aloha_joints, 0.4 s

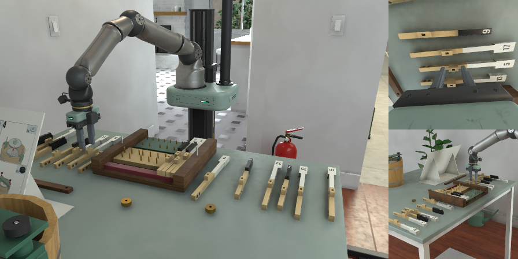R joints 20 62 22 63 -23 59 -87, 703 -106 51, 0 0 -100, -100 0 0, 38. Torso joints 492. Base. Camera 1490 601 464, -87 -35 -34, -37 93 0
[0.351, 1.085, 0.388, 1.093, -0.403, 1.033, -1.515, 0.35, 0.492, 0.000, 0.000, 0.000]

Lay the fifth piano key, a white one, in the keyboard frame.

[0.347, 1.114, 0.380, 1.093, -0.408, 1.004, -1.512, 0.35, 0.492, 0.000, 0.000, 0.000]
